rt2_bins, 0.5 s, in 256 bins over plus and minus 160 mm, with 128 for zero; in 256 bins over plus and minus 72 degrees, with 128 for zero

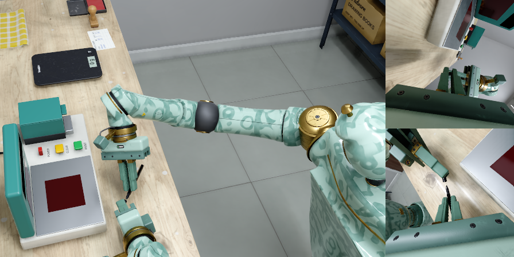R 626 -252 956, 2 57 -82, 85 -44 -29, 8. L 658 -190 961, 9 -94 -32, 19 -30 93, 7. Camera 746 468 1895, -25 -66 -71, -95 30 6

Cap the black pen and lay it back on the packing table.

0 130 131 130 128 128 128 255 126 124 127 128 128 128 255
